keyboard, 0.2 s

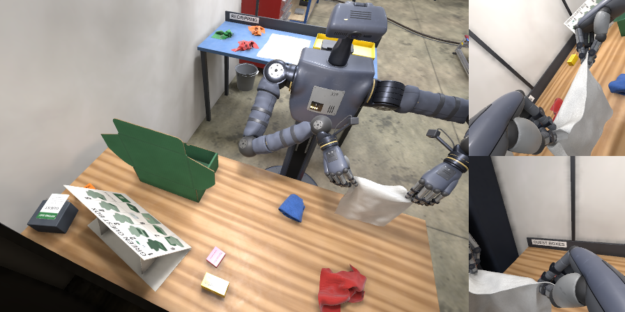R 421 655 445, 64 68 -35, -32 -17 -93, 0, tips 15 46 123, 21 53 127, 2 47 125, -12 47 122, -27 49 110. L 594 647 389, -15 98 -11, 80 18 57, 0, tips 15 -38 125, 21 -52 126, 2 -50 127, -13 -47 122, -28 -49 109. Base. Camera 962, 2 76 65, 100 -2 0

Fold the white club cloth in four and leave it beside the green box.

R> d3 r3 w1 q1 j1 L> d4 f1 e3
